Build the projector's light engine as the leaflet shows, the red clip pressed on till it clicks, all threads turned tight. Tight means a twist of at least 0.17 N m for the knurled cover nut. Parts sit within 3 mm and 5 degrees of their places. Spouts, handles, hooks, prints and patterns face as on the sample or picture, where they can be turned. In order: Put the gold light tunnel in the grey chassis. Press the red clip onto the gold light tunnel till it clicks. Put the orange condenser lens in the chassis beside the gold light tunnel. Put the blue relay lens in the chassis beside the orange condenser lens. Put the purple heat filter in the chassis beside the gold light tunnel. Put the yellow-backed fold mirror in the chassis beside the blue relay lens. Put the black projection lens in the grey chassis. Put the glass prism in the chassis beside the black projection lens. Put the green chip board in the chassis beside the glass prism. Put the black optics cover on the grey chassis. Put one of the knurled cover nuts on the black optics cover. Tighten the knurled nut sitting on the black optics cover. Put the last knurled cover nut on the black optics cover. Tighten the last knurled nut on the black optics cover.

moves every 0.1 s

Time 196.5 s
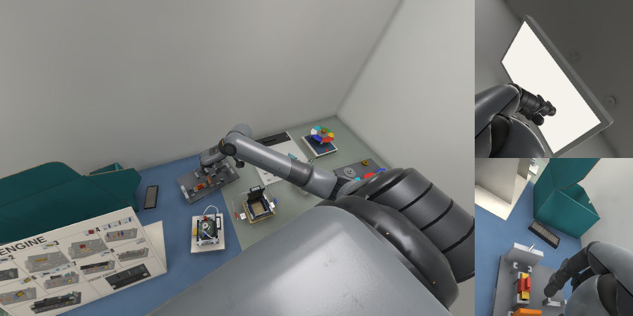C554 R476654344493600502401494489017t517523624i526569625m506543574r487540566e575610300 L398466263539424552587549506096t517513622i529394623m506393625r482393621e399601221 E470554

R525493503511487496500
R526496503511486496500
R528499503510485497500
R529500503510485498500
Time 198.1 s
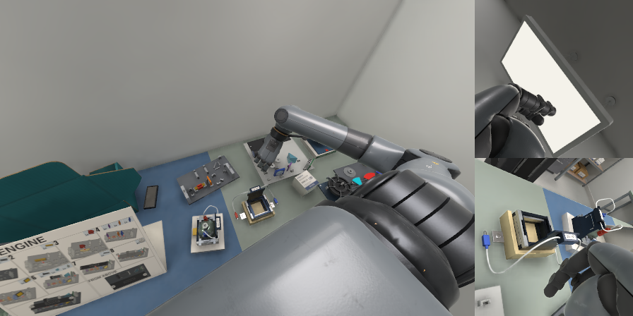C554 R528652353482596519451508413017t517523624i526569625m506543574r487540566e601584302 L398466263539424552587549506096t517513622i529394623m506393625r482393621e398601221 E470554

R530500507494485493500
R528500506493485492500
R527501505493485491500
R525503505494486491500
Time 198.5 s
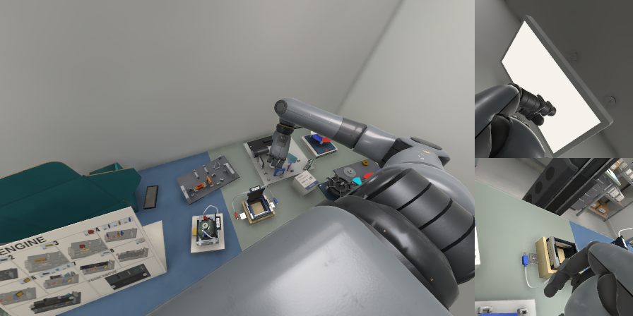C554 R543653355491599505475503403017t517523624i526569625m506543574r487540566e598582308 L398466263539424552587549506096t517513622i529394623m506393625r482393621e398601221 E470554

R520506505495488492500
R515509503496490493500
R508512501498494495500
R502512500
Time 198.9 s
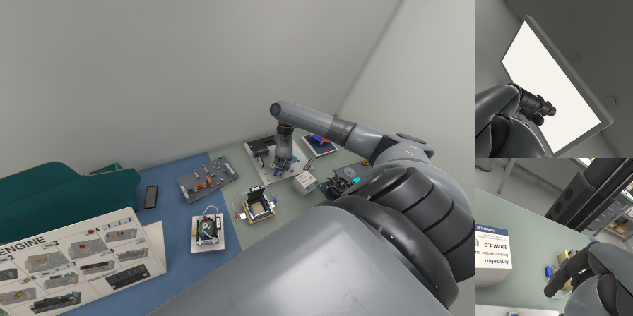C554 R548657356499600500488500401017t517523624i526569625m506543574r487540566e594583312 L398466263539424552587549506096t517513622i529394623m506393625r482393621e398601221 E470554

R500508500500499499500
hold
hold
hold
R499504500t500505500i499494500
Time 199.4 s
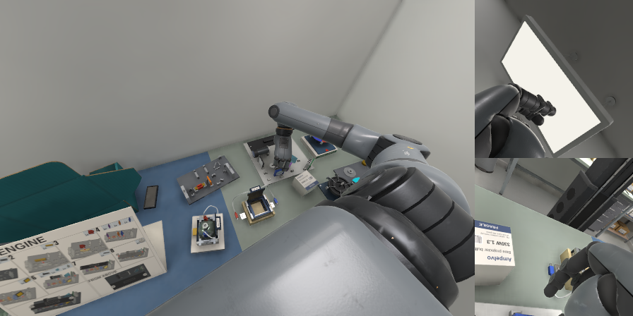C554 R548659356500600500488500401017t517523624i526569625m506543574r487540566e593584313 L398466263539424552587549506096t517513622i529394623m506393625r482393621e398601221 E470554

R499509499
R499513499t500505500i500494500
R500515500t500502500
R500514500t500506499i499492498r500500499
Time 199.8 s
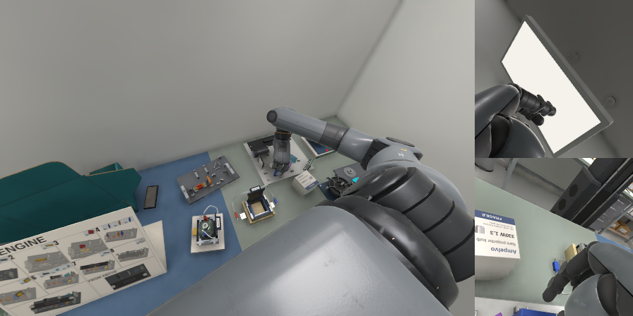C554 R548665356500600499488499401009t517528624i525563625m506543574r487540566e591586313 L398466263539424552587549506096t517513622i529394623m506393625r482393621e398601221 E470554

R500512500t500501500i500499500r500500501
R500509500t500502500
R499507500r500500501
hold
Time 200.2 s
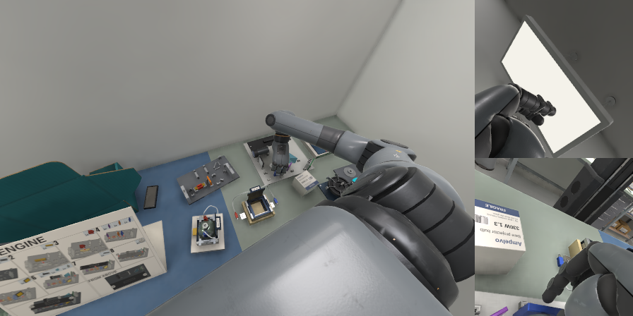C554 R548668356500600500488500401006t517530624i525562625m506543574r487540567e590588313 L398466263539424552587549506096t517513622i529394623m506393625r482393621e398601221 E470554

hold
hold
Rt500505500i500494500
hold
Rt500505500i500493499
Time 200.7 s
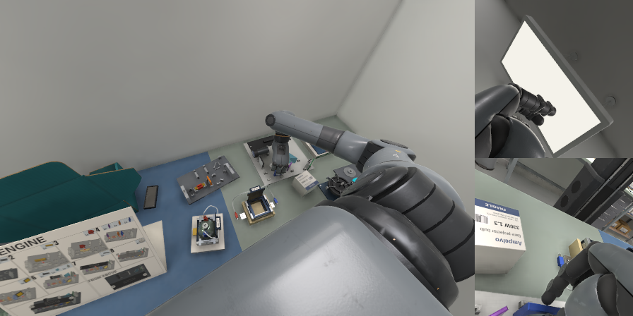C554 R548668356500600500488500401001t517534624i524558626m506543574r487540567e590588313 L398466263539424552587549506096t517513622i529394623m506393625r482393621e398601221 E470554

Rt500505500i499493499
Rt500501500i500496500
Rt501505498i500494498r500500499
Rt501509497i499491496m500500497r500500497
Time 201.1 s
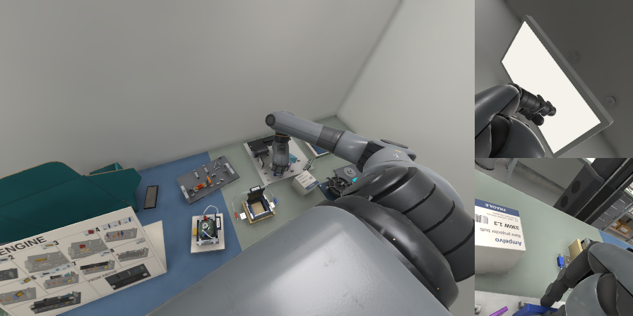C554 R548668356500600500488500401000t517535624i524555626m506543574r487540567e590588313 L398466263539424552587549506096t517513622i529394623m506393625r482393621e398601221 E470554

Rt501513496i499489495
Rm500500497r500500497
R500500500t502512496i499488495m500500497r500500497
Rt503512496m500500497r500500497
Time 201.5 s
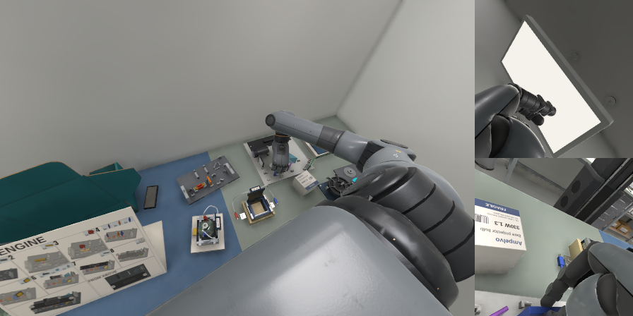C554 R548668356500600500488500401000t515536623i524554625m506544571r487540563e590588313 L398466263539424552587549506096t517513622i529394623m506393625r482393621e398601221 E470554

Rm500500497r500500497
hold
Rm500500497r500500497
hold
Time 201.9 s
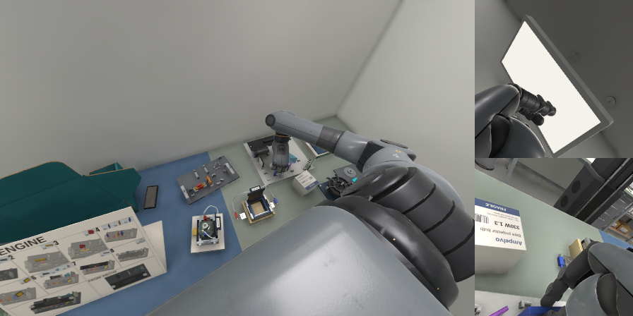C554 R548668356500600500488500401000t515537623i524554625m506544567r487540559e589588313 L398466263539424552587549506096t517513622i529394623m506393625r482393621e398601221 E470554

hold
R500491500t504511496m500500497r500501498
R499481500
R499470499501501500500
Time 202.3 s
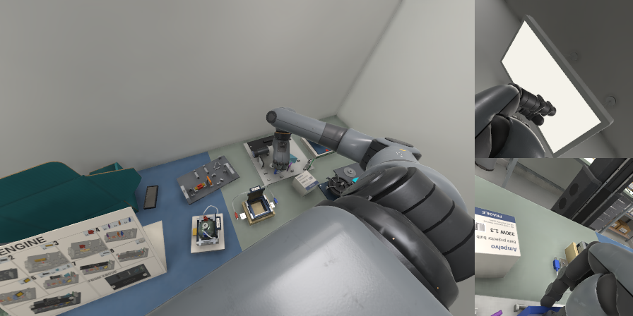C554 R547663356500600500488500401000t516536623i524554625m506544564r487541557e591587312 L398466263539424552587549506096t517513622i529394623m506393625r482393621e398601221 E470554

R497465499501502501500m500501499r500501499
R491468498503507504500
R484475497505512508500
R478484496506515509500
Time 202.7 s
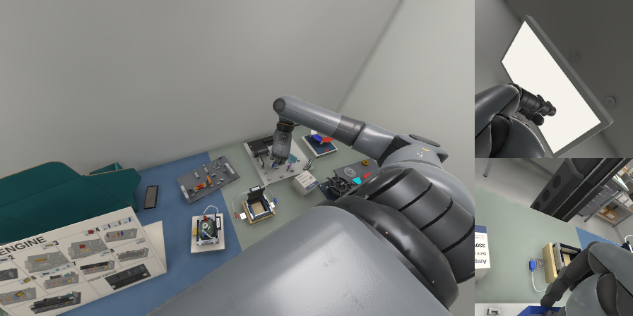C554 R542650356493600507475505403000t516536623i524554625m506545563r487542557e597581310 L398466263539424552587549506096t517513622i529394623m506393625r482393621e398601221 E470554

R473490495506515508500
R469495495506515507500
R468498495507515507500
R466500495507516506500
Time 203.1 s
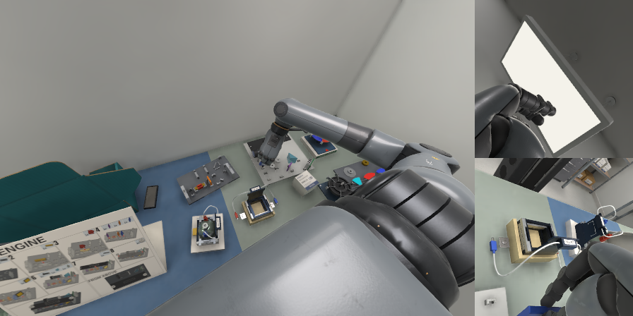C554 R529648354486597519453510412000t516536623i524554625m506545563r487542557e601582304 L398466263539424552587549506096t517513622i529394623m506393625r482393621e398601221 E470554

R465500495506517505500
R464500495504517503500
R463500495503517502500
R462499496502518501500
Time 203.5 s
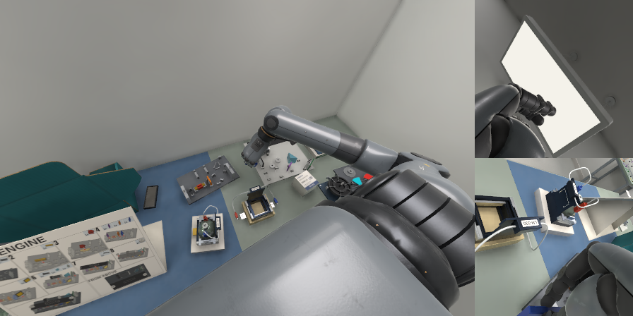C554 R513648352488595528431513428000t516536623i524554625m506545563r487542557e599587302 L398466263539424552587549506096t517513622i529394623m506393625r482393621e398601221 E470554

R461499496500518501500t505512497r500501500
R462499496498517500500
R463499496496517499500
R464499496494517499500
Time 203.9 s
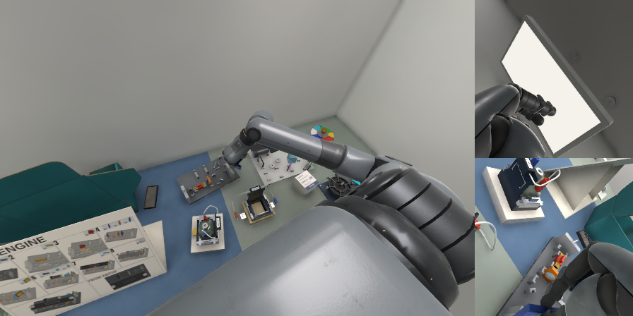C554 R499648350496596526417511446000t517536624i524554625m506545563r486543556e592594305 L398466263539424552587549506096t517513622i529394623m506393625r482393621e398601221 E470554

R465500497493517500500
R467501498492516501500
R468502498491516501500
R470506498490515501500
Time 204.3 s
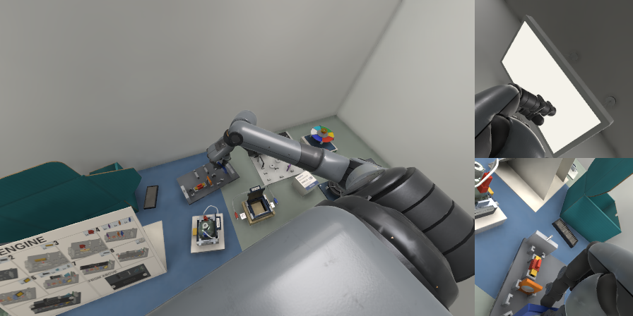C554 R484648349501599514406506467000t517536624i524554625m506545563r486543556e581601308 L398466263539424552587549506096t517513622i529394623m506393625r482393621e398601221 E470554

R474511499490514502500
R483517499492512502500
R493520500494510502500
R498519500
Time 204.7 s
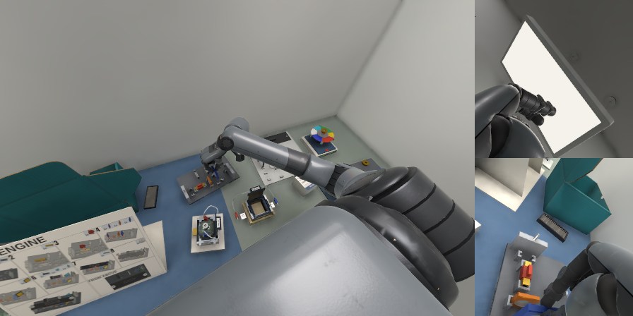C554 R476656348500600500401500485000t517536624i524554625m506545563r486543556e574606307 L398466263539424552587549506096t517513622i529394623m506393625r482393621e399601221 E470554

R500516500
R501509500500500500500
hold
hold
hold
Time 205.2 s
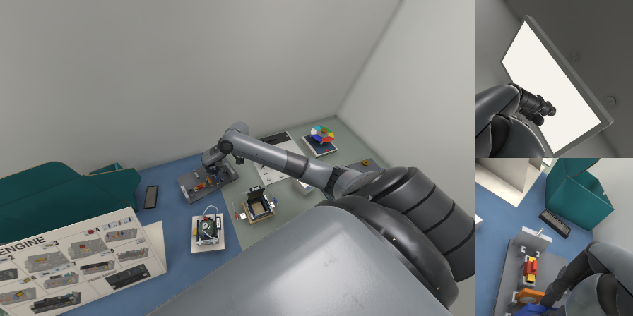C554 R476660348500600500401500485000t517536624i524554625m506545563r486543556e573607306 L398466263539424552587549506096t517513622i529394623m506393625r482393621e398601221 E470554

hold
hold
R500501500500501501500
R500503500499502502500
R500505500498502502500
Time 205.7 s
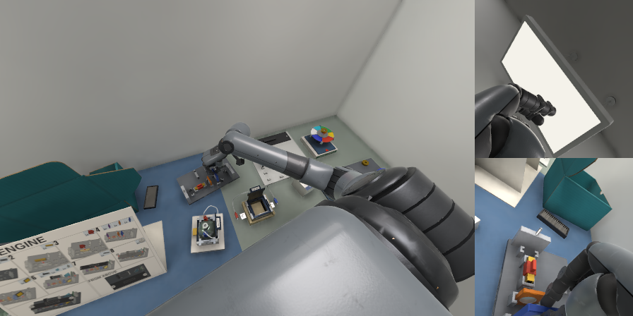C554 R476660348498600499401498487000t517536624i524554625m506545563r486543556e574607305 L398466263539424552587549506096t517513622i529394623m506393625r482393621e398601221 E470554

R500505500
R500505499500500501500
R500506499
R500506500
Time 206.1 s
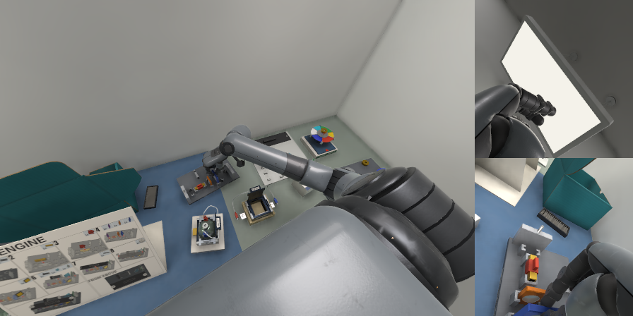C554 R476663348497600499401497487000t517536624i524554625m506545563r486543556e573608304 L398466263539424552587549506096t517513622i529394623m506393625r482393621e398601221 E470554

R500505500
R500505500
R501505500
R500505500t502512496
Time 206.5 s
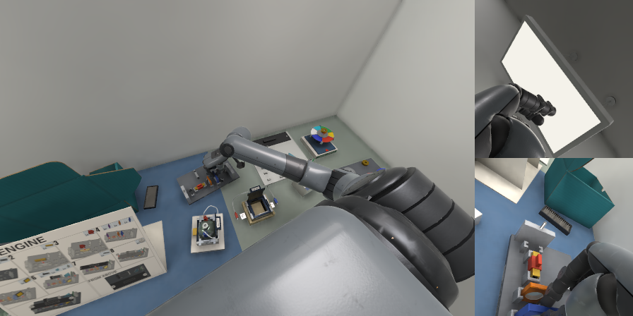C554 R476665348497600499401497487000t517536624i524554625m506545563r486543556e573608304 L398466263539424552587549506096t517513622i529394623m506393625r482393621e398601221 E470554

R500505500
R500505500
R500505500
R500505500
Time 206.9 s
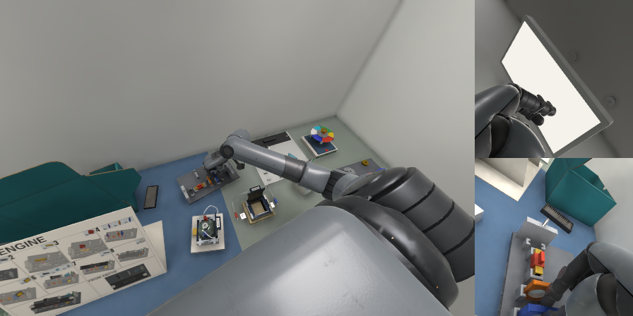C554 R476667348497600499401497487000t516536623i524554625m506545563r486543556e572609304 L398466263539424552587549506096t517513622i529394623m506393625r482393621e398601221 E470554

R500506500
R500507501
R500500501
hold
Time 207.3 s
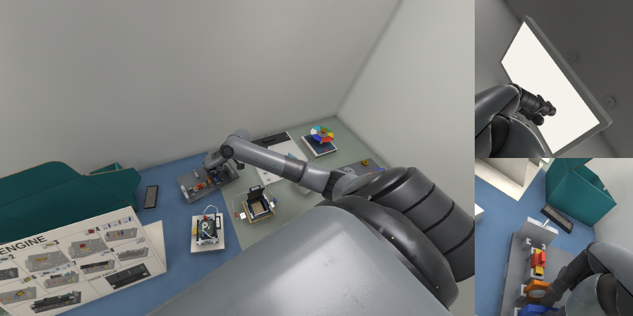C554 R476667348497600499401497487000t516536623i524554625m506545563r486543556e572609304 L398466263539424552587549506096t517513622i529394623m506393625r482393621e398601221 E470554

hold
hold
hold
hold
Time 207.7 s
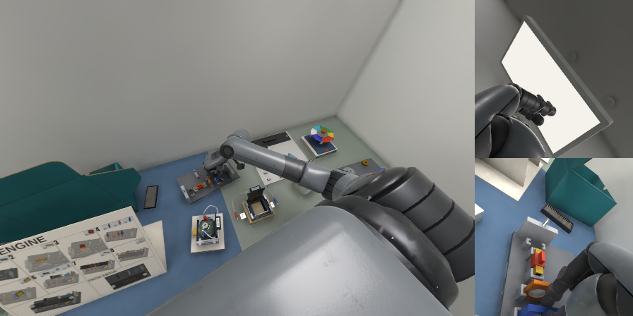C554 R476667348497600499401497487000t516536623i524554625m506545563r486543556e572609304 L398466263539424552587549506096t517513622i529394623m506393625r482393621e398601221 E470554

Rt502507498i499494498
Rt500501500i500499500
Rt500499500i500501500
Rt500498500i500501500
Rt500498500i500502500
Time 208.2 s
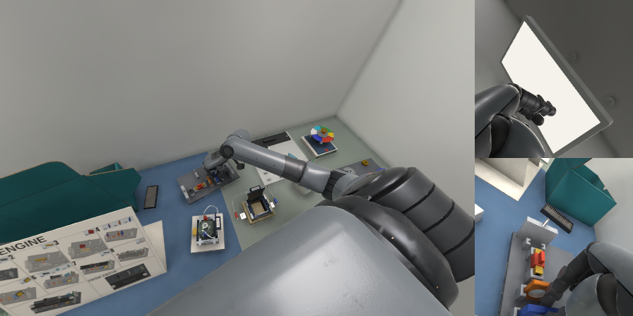C554 R476667348497600499401497487000t516534624i524555625m506545563r486543556e572608304 L398466263539424552587549506096t517513622i529394623m506393625r482393621e398601221 E470554

Rt500498500i500503500
Rt501494500i501509500m500499504r500499503
Rt501495500i501507500m500500506r500498506
Rt500497500m500501507r500497507
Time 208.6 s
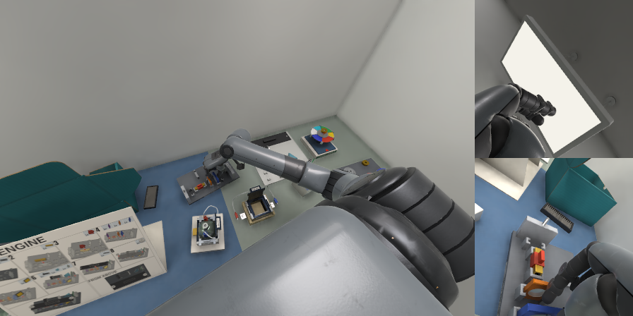C554 R476667348497600499401497487007t517529624i525562625m506544566r487542559e572609304 L398466263539424552587549506096t517513622i529394623m506393625r482393621e398601221 E470554

Rm500500506r500498506
R500499499m500500505r500499504
R500498500m500499504r500500503
R500494500
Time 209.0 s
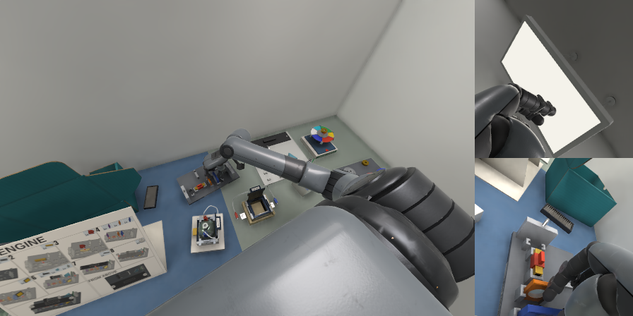C554 R476667348497600499401497487009t516529624i525564625m506544573r487540565e573608304 L398466263539424552587549506096t517513622i529394623m506393625r482393621e398601221 E470554

R500486500
R503477500
R508469501501500500500
R517470502504498500500
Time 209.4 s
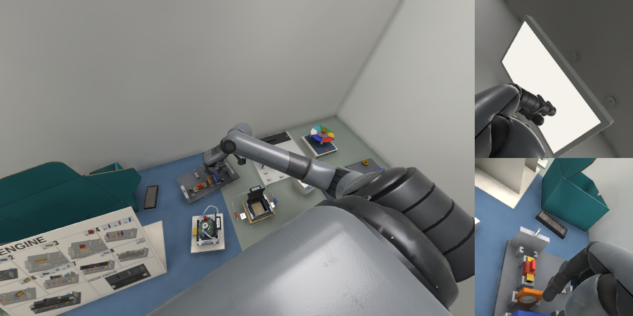C554 R477658348497600500401497487009t516529624i525564625m506544574r487540566e576606305 L398466263539424552587549506096t517513622i529394623m506393625r482393621e399601221 E470554

R530480504510495499500
R540490505514492499500
R545496505515491500500
R548500506515490501500
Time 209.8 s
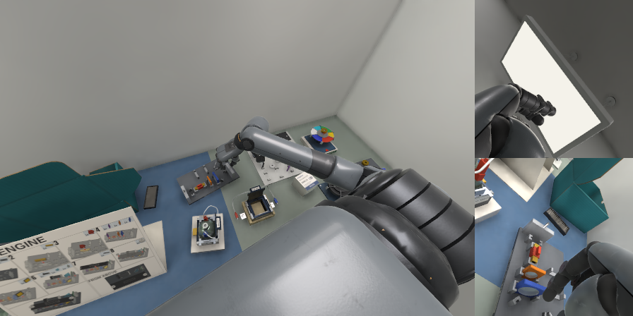C554 R491652350497599515402500479009t516529624i525564625m506544574r487540566e590599300 L398466263539424552587549506096t517513622i529394623m506393625r482393621e398601221 E470554

R550502507514490501500
R551502507512490502500e532477477
R551501508510489502500e528477478
R552502509507489503500e523477482
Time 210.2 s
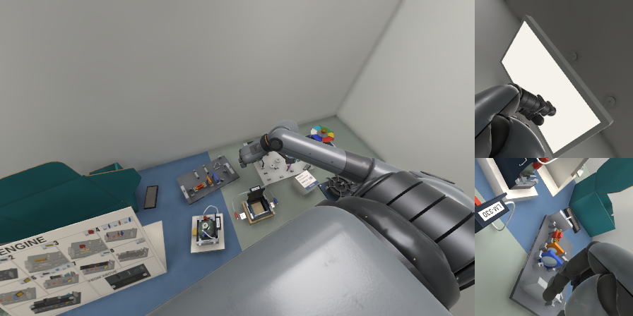C554 R515652355489593535407503463009t516529624i525564625m506544574r487540566e605589291 L398466263539424552587549506096t517513622i529394623m506393625r482393621e398601221 E470554

R552502509504489503500e517481485
R553501510501489502500
R553501510499489502500
R552501511497489502500
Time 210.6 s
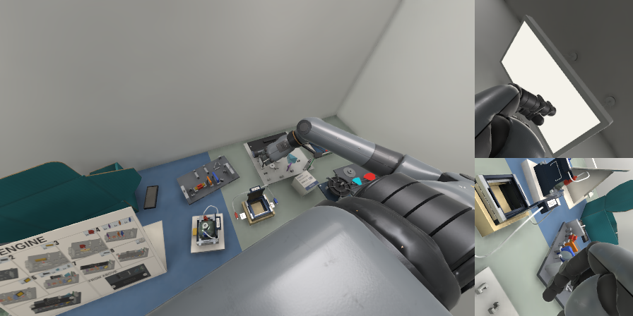C554 R538653359479591536414501449009t516529624i525564625m506544574r487540566e610583286 L398466263539424552587549506096t517513622i529394623m506393625r482393621e398601221 E470554

R551502511494489501500
R548504510493489501500
R540508509493490501500
R528511506494493500500
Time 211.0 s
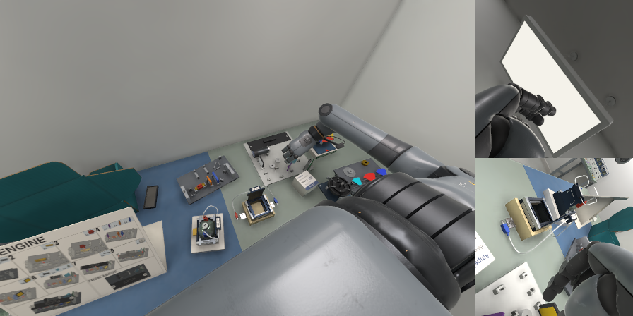C554 R558655363472593524423494436009t516529624i525564625m506544574r487540566e608583290 L398466263539424552587549506096t517513622i529394623m506393625r482393621e398601221 E470554

R513514503497496499500
R503513501499498499500
R499507500
hold
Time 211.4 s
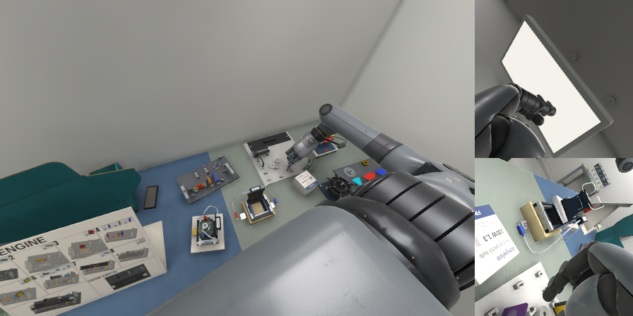C554 R561660364471594520426492433009t516529624i525564625m506544574r487540566e606585293 L398466263539424552587549506096t517513622i529394623m506393625r482393621e399601221 E470554

hold
hold
R501502500t500496500i500505500
R501506500500501499500t501491500i501509500
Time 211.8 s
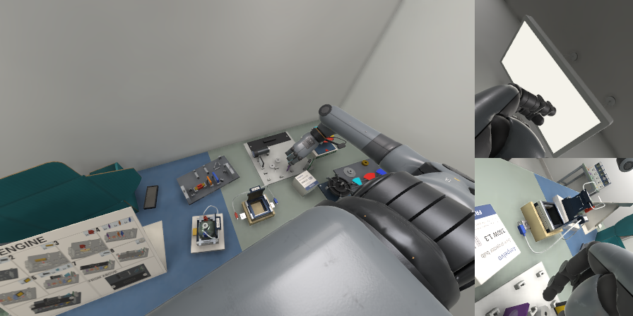C554 R561660364472594520426492433011t516527624i525566625m506544574r487540566e606585293 L398466263539424552587549506096t517513622i529394623m506393625r482393621e398601221 E470554

R500509500
R500511500500501499500
R501512500t500498500
R501512500500501500500
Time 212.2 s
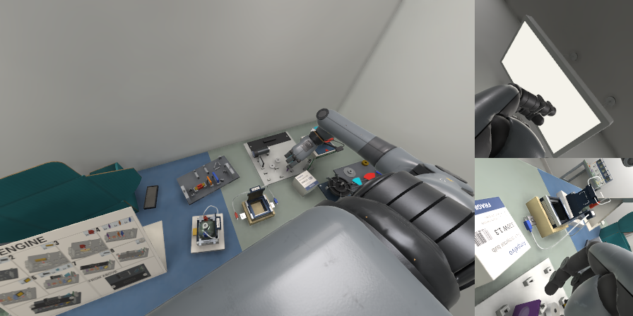C554 R562665364473594520425493434022t517520624i526572625m506544574r487540566e605587294 L398466263539424552587549506096t517513622i529394623m506393625r482393621e399601221 E470554

R500510500
R500509500
R500507500
R500504500
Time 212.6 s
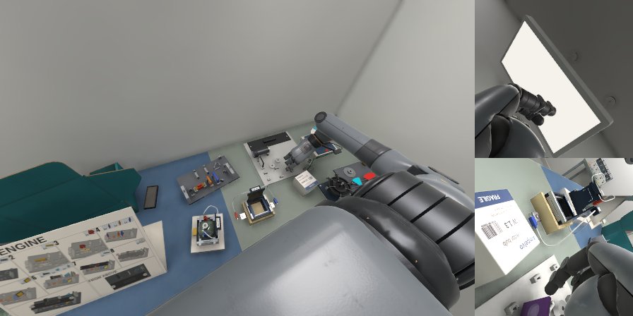C554 R561669364473594521425493435022t517520624i526573625m506544574r487540566e603589294 L398466263539424552587549506096t517513622i529394623m506393625r482393621e398601221 E470554

R500502500
hold
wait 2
Rt500506500i500494500
hold
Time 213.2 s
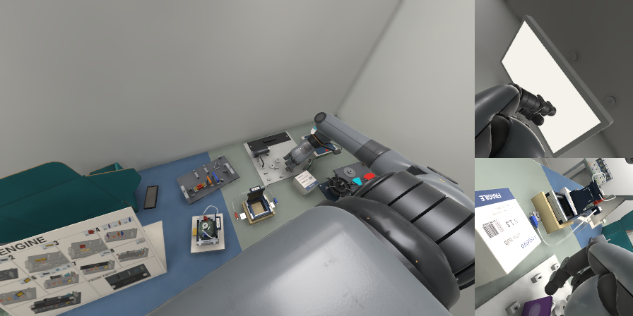C554 R561669364473594521425493435021t517521624i526572625m506544574r487540566e603589294 L398466263539424552587549506096t517513622i529394623m506393625r482393621e398601221 E470554

Rt500506500i500494500
Rt500505500i500494500
Rt500502499i500497499
Rt500505499i499494498m500500499r500500499
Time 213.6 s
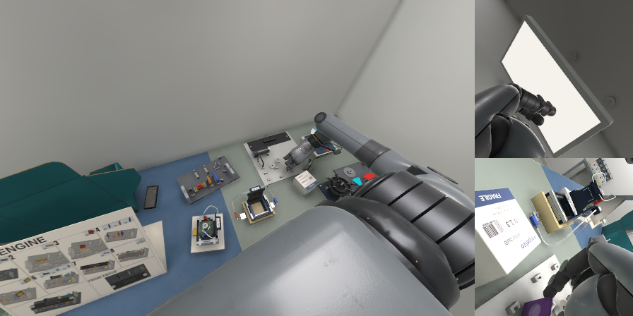C554 R561669364473594521425493435014t517525624i525567626m506544574r487540566e603589294 L398466263539424552587549506096t517513622i529394623m506393625r482393621e398601221 E470554

Rt501509498i499490497m500500497r500500497
Rt501511497i499490497
Ri499490497m500500497r500500497
Rt502511497i499490497m500500497r500500497
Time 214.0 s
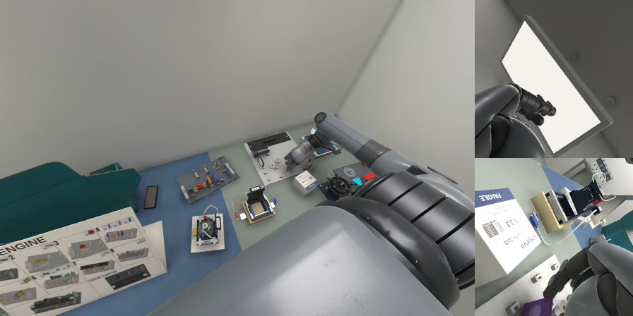C554 R561669364473594521425493435012t516526623i525565625m506544571r487540563e603589294 L398466263539424552587549506096t517513622i529394623m506393625r482393621e398601221 E470554

Rm500500497r500500497
Rm500500497r500500497
hold
Rm500500497r500501497
hold
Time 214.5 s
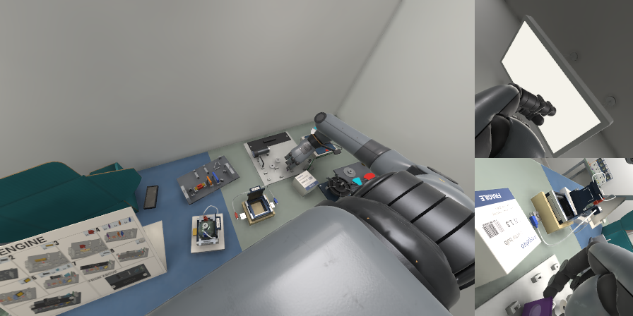C554 R561669364473594521425493435012t516526623i525565625m506544567r487540559e603589294 L398466263539424552587549506096t517513622i529394623m506393625r482393621e398601221 E470554

hold
R500490500m500501498r500501499
R500479500500500499500e510487498
R499468499500499498500e513481497
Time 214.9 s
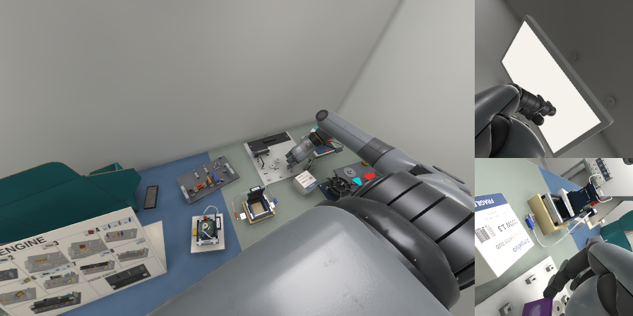C554 R561666364473594521424493435012t516526623i525565625m506544565r487541558e605587293 L398466263539424552587549506096t517513622i529394623m506393625r482393621e398601221 E470554

R494462498501498497500t503511498m500500499r500501499e513479496
R480464494505494494500e512479497
R465472489508489491500e508482501
R453484485509487489500e502487508
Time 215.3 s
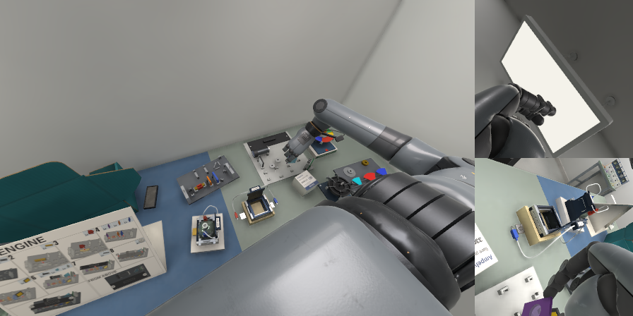C554 R553650362480595525431505428013t516526623i525565625m506545564r486543557e609578293 L398466263539424552587549506096t517513622i529394623m506393625r482393621e398601221 E470554

R448494484509487490500
R447499484509486492500
R446500483508486493500
R447500483507486495500
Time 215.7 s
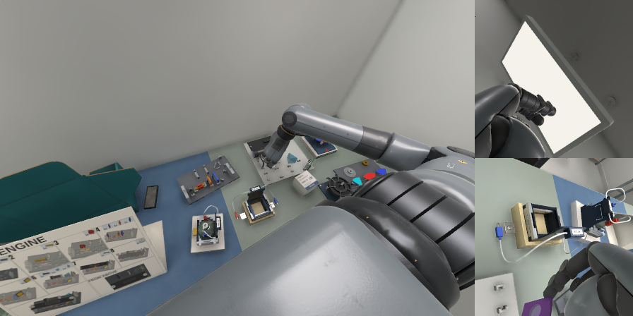C554 R531649355487593534449523417013t516526623i525565625m506545564r486543556e607578299 L398466263539424552587549506096t517513622i529394623m506393625r482393621e399601221 E470554

R447500483506485496500
R447500484505485498500
R447499485503485499500
R447499485500484500500
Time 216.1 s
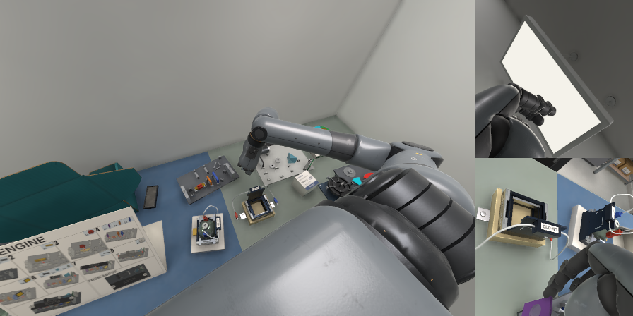C554 R508648347483591538470532410013t516526623i525565625m506545564r486543556e595585309 L398466263539424552587549506096t517513622i529394623m506393625r482393621e398601221 E470554

R447500485497483501500
R448500485495483502500
R449499486493484502500
R450499486491484502500
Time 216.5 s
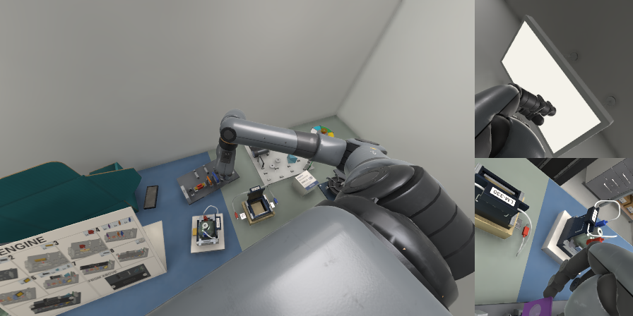C554 R487648341474592528490526404013t516526623i525565625m506545564r486543556e576593318 L398466263539424552587549506096t517513622i529394623m506393625r482393621e398601221 E470554

R451499487490484501500
R454500488489484501500
R456501489488485500500
R457504490488485500500
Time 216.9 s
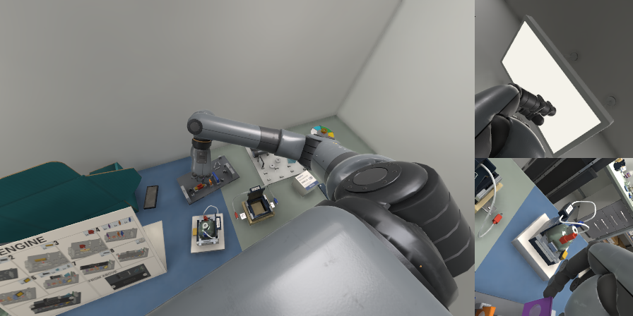C554 R464649334469595503516509402013t516526623i525565625m506545564r486543556e553596325 L398466263539424552587549506096t517513622i529394623m506393625r482393621e398601221 E470554

R461508491488486499500
R473517494490488499500
R486524497492491499500
R495523499496495499500
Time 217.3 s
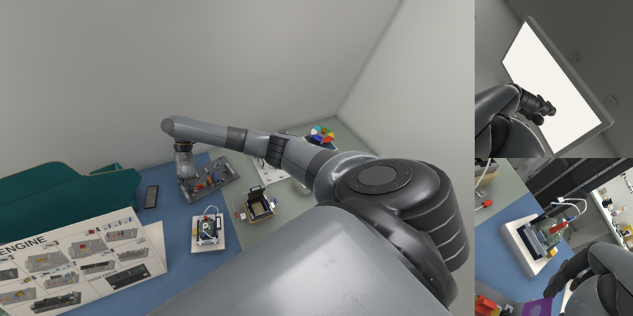C554 R452655330472594482535493406013t516526623i525565625m506545564r486543556e531594324 L398466263539424552587549506096t517513622i529394623m506393625r482393621e399601221 E470554

R500518500499499500500
R501509501
R501503500
hold
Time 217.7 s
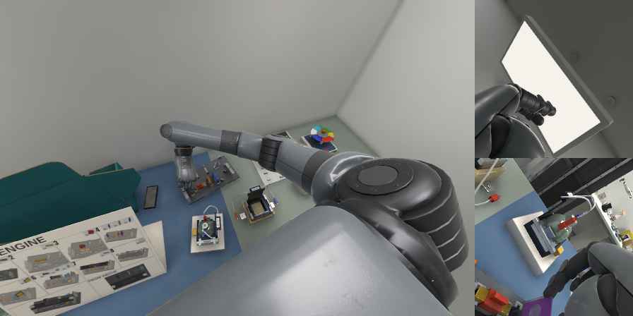C554 R451660330472594481536492407013t516526623i525565625m506545564r486543556e528595323 L398466263539424552587549506096t517513622i529394623m506393625r482393621e398601221 E470554

hold
R500501501
R501502501500501500500
R501503500500502500500
